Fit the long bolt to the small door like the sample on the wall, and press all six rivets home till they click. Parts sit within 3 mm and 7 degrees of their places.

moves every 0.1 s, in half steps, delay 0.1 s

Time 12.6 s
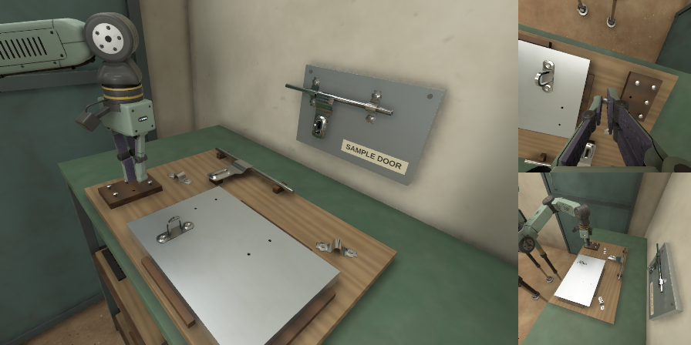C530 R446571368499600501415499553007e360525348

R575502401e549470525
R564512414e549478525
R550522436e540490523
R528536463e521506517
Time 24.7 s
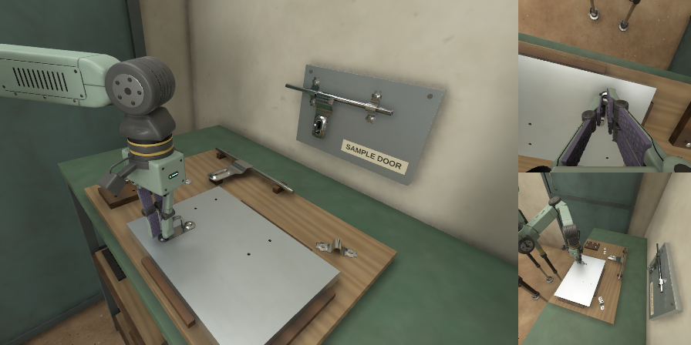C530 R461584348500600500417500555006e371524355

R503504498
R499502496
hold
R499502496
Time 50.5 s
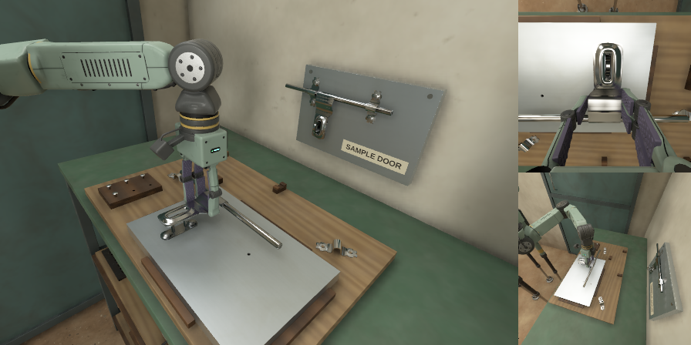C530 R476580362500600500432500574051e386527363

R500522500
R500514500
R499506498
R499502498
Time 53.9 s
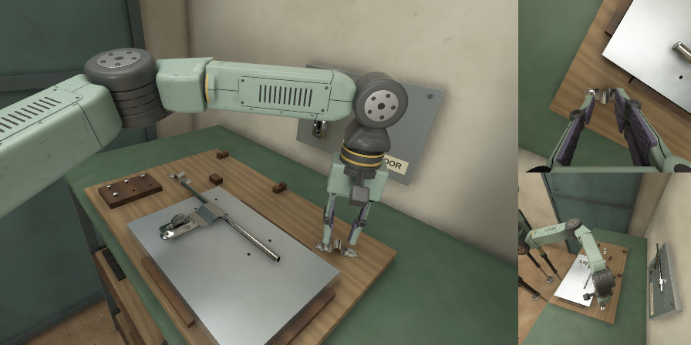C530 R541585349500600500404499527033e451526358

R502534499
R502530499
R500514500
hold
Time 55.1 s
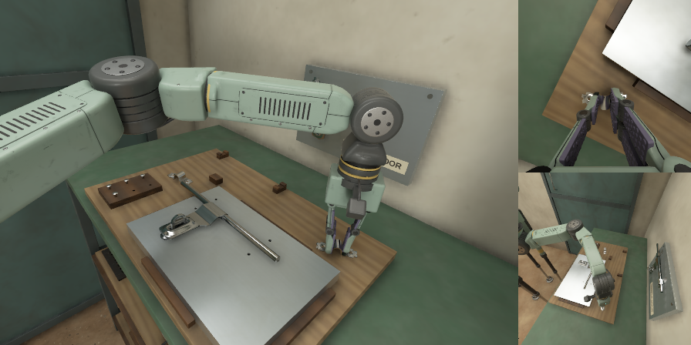C530 R541590349500600500404499527018e452529359

hold
R494474499500488500500
R486450498500474500500
R462440495500460500500
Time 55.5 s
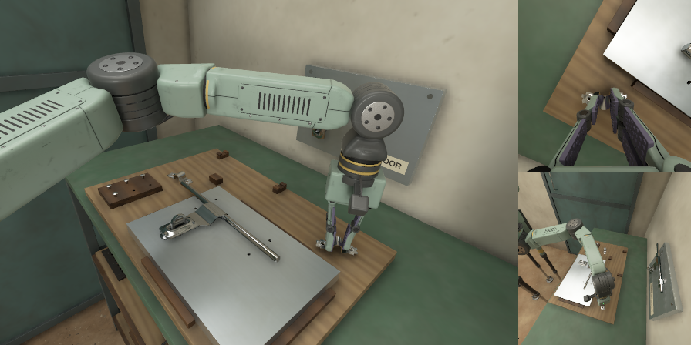C530 R541587349500600500402500520018e451528358

R435446491500446500500
R412462488500428500500
R395480485498418501500e401482522
R388496483497420502500e398498522
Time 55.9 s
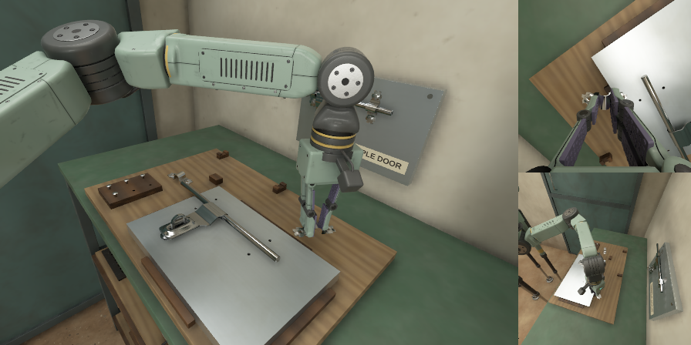C530 R525577347501600501403501475018e438518360

R390506486497428502500e400514521
R417514489498448501500e425520515
R451522493498470501500
R478520496500486503500
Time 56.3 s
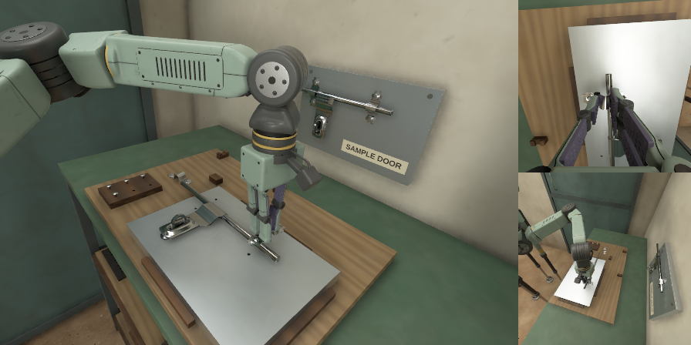C530 R505578344501600500424501435018e418520365

hold
hold
hold
R500512500500502500500
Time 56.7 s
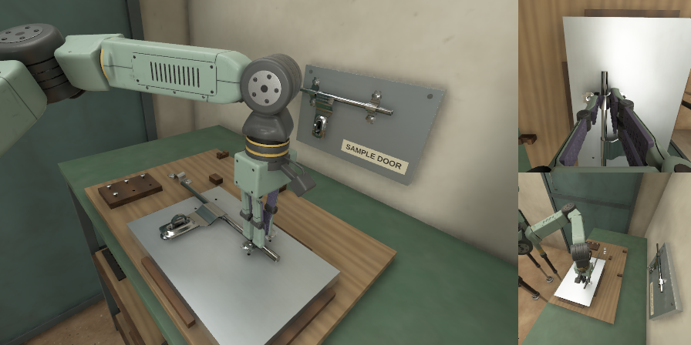C530 R504580344500600500427500432018e416521365

R500524500
R500522500
R500514500
R500506500
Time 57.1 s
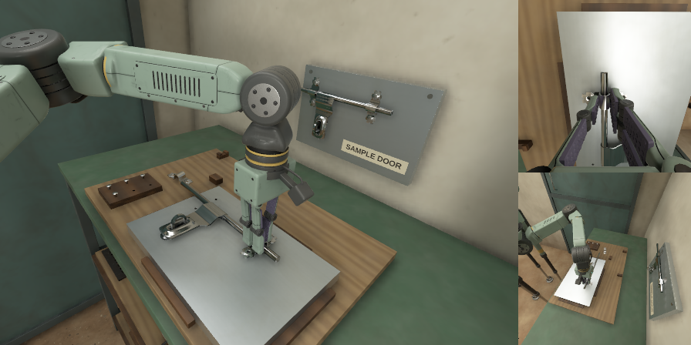C530 R504584344499600500426500432018e416523366

R501504502
hold
R500500500
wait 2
R500500500500500500510
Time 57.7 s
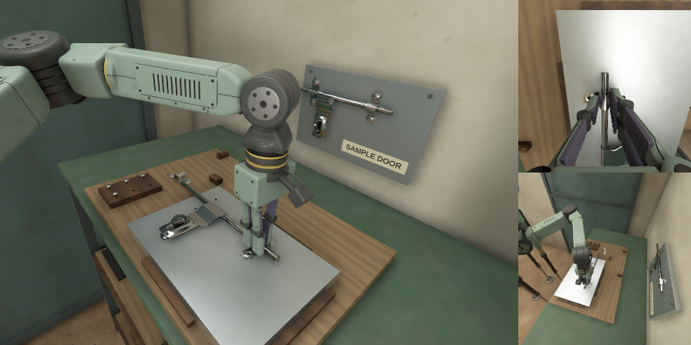C530 R504585344500600500426500432018e416523366

R500500500500500500509
hold
hold
R498496501
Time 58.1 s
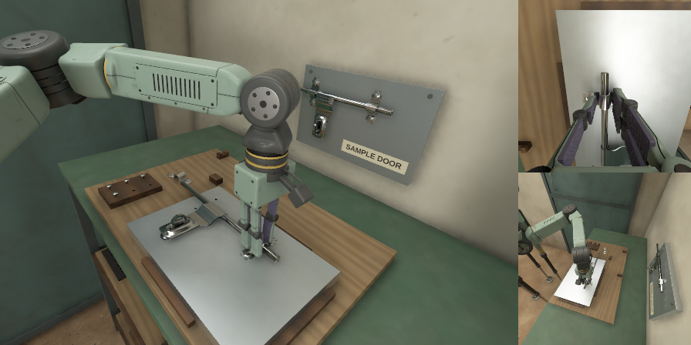C530 R504585344500600500426500432027e416523366

R497480502500502500500
R494464509500504500500
R477466530500512500500
R457480557500524500500
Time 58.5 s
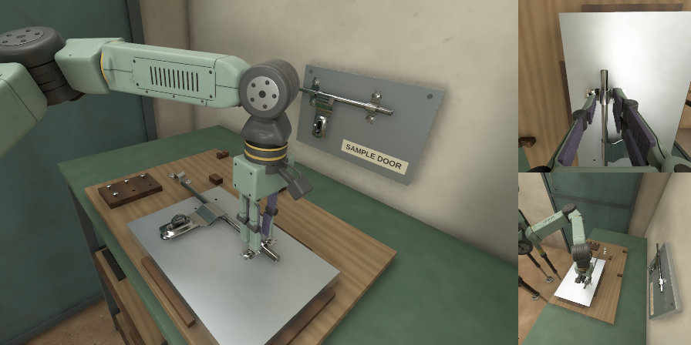C530 R503581345500600500425500434027e415521365

R438490582500538500500
R428496596500550500503
R424500601500560500500
R419502608500566500504
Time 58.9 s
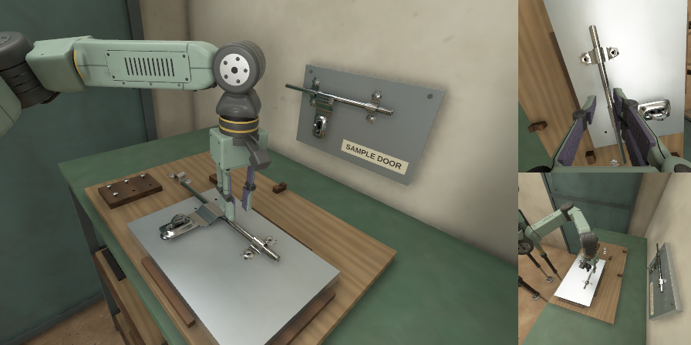C530 R491578361500600500410500456027e401525365

R421502604500568500500
R424500601501570502500
R422500605501570502500e455510488
R424502601501564502500e461486483
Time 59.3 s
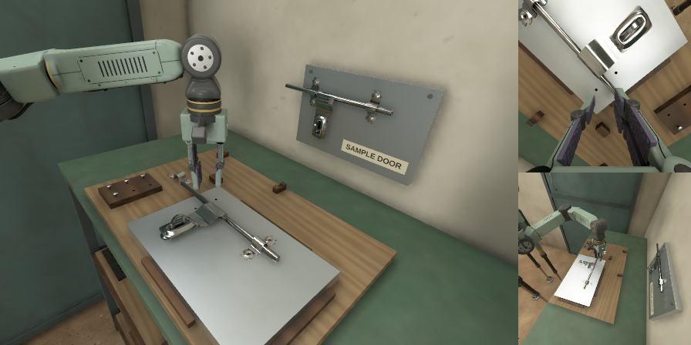C530 R473578384500600500400500506031e386532364

R426508600503556500500e469494487
R434516590503546500503
R451530566503532500500
R471536539503520500500
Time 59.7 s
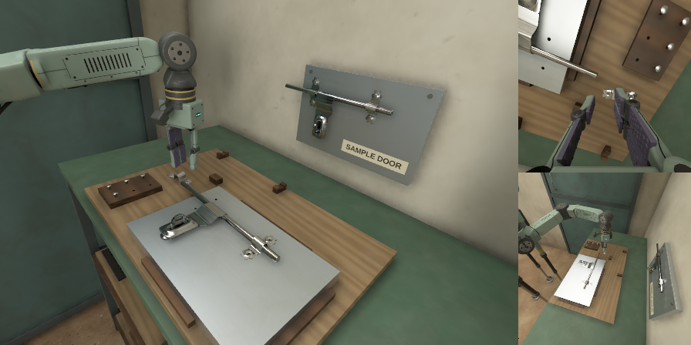C530 R457580405500600500411500546031e379533362

R490526517501510502500
R498512504
R502502499
hold
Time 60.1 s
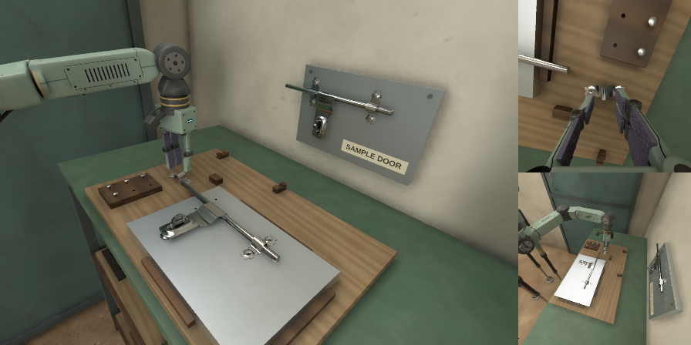C530 R453585411499600500416500554034e378536362

hold
R501518502500498500495
R501532502
R500528500
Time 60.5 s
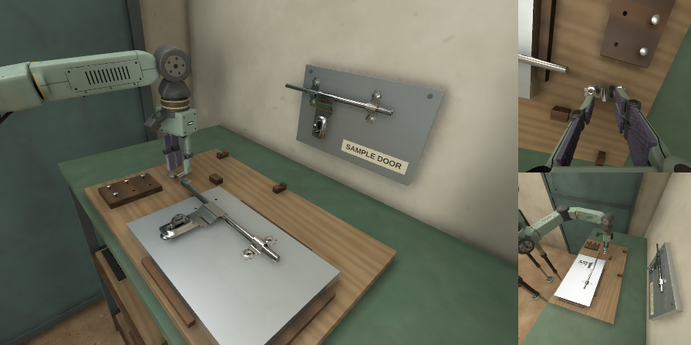C530 R453587411499600500415499553030e378537362

R500514500
hold
hold
R500500500500500500470
hold
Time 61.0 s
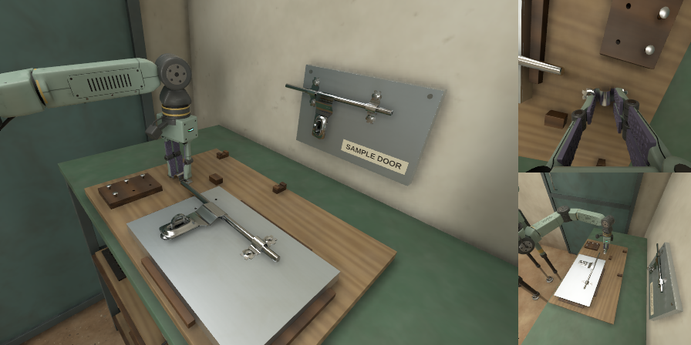C530 R453590411499600500415499553029e378539362

hold
hold
hold
hold
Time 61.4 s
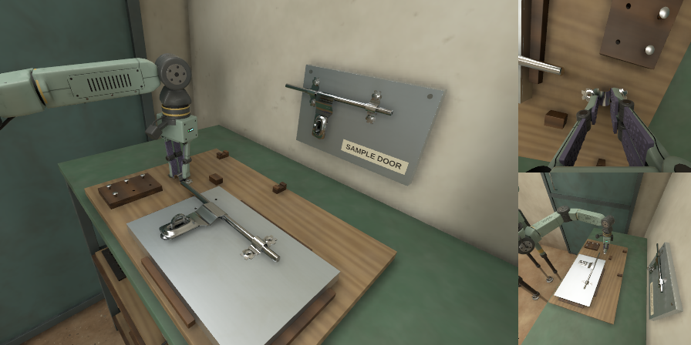C530 R453590411499600500415499553018e378539362

hold
hold
R502476496500488500500
R506454488500474500500
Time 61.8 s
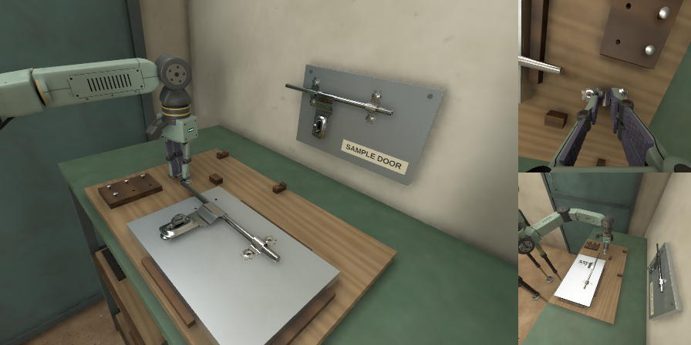C530 R453590411499600500415499553018e378539362

R515446473500458500500
R525450456500444500500
R535462442500430500500
R541474430499420498500
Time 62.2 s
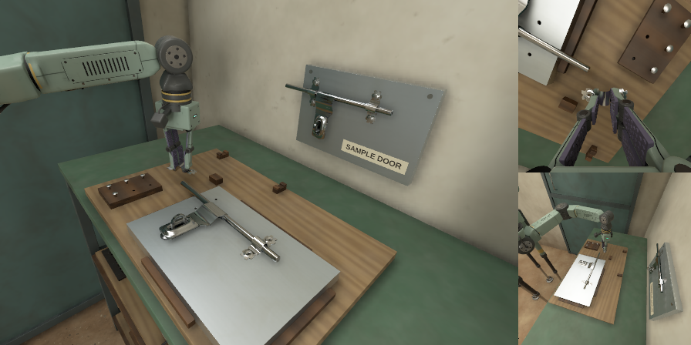C530 R456580405499600500403499526018e379532361

R545488425499416498500
R547496424499418498500
R546502422498422501500
R543506426497432500500
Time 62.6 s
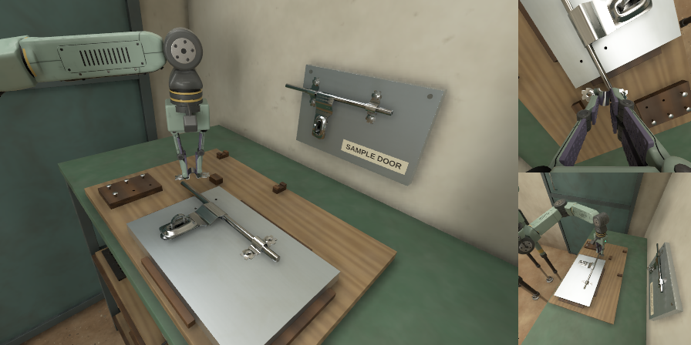C530 R466576389500600501406500466018e381526360

R533516443499450498500
R519522465499470498500
R509518484
R503508498
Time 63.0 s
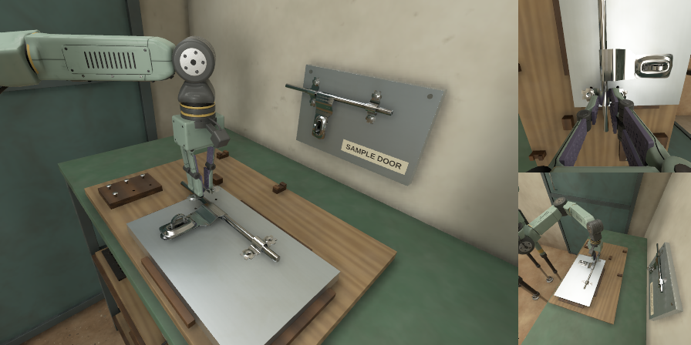C530 R473579377500600500425500433018e384523361

R501502502500500500500
R500500500
hold
hold
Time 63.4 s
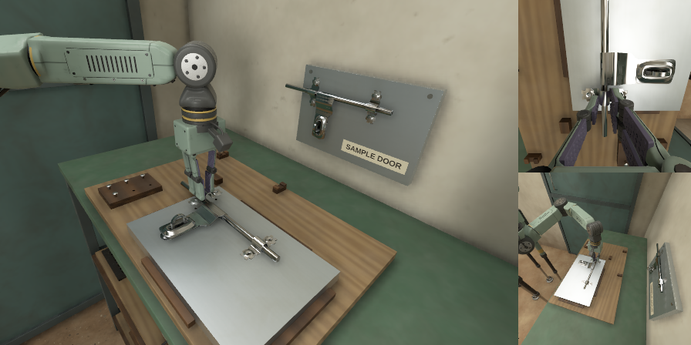C530 R474580376500600500426500432018e385523361

R500512500
R500522500
R500520500
R500512500
